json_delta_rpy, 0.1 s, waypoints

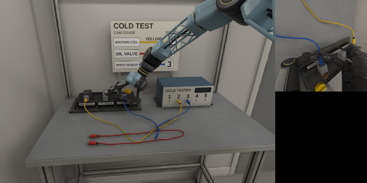R 940 -30 73, 23 50 -84, 57 63 53, 3, tips 0 -16 158, 30 95 177, 0 10 160, -30 94 176. Camera 162 384 498, 77 -50 -39, -54 -84 1

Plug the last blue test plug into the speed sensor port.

{"arm": {"position": {"x": 8.9, "y": -5.8, "z": -0.9}, "rotation": {"roll": -0.1, "pitch": -0.2, "yaw": -0.1}, "grip": 0.00, "thumb": {"thumb_x": 0.0, "thumb_y": 17.4, "thumb_z": -11.3}, "index": {"index_x": 0.0, "index_y": -0.7, "index_z": 0.1}, "middle": {"middle_x": 0.0, "middle_y": -27.9, "middle_z": -21.2}, "ring": {"ring_x": 0.0, "ring_y": -0.5, "ring_z": 0.5}}}
